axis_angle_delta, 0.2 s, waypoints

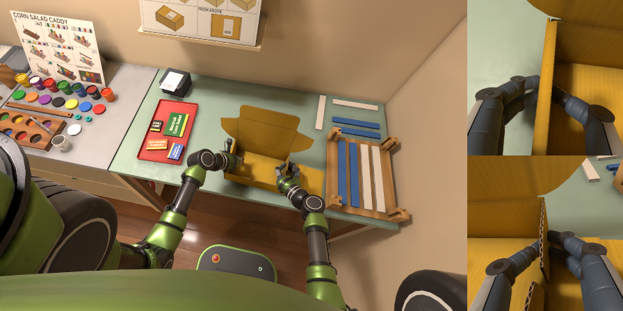R 529 -115 35, 88 8 -46, 7 -100 -4, 0, tips 0 -5 145, 12 9 147, -12 9 145. L 528 113 28, 60 -3 -80, -4 -100 1, 6, tips 0 9 141, 12 -13 144, -12 -13 144. Base. Camera 92 15 891, 45 10 -89, 21 -98 0

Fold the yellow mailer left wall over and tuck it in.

right position: -0.2 0.1 -0.9; rotation: 0.55 -0.84 0.02 2.6; thumb: 0.0 2.4 -1.4; index: 0.0 -1.9 -1.0; middle: 0.0 -1.8 -0.8
left position: 0.0 0.2 0.0; rotation: -1.00 0.08 -0.06 8.9; gripper: 0.0; thumb: 0.0 -1.1 -0.6; index: 0.0 1.7 -0.7; middle: 0.0 1.7 -0.7
base: 0.0 0.0 0.0
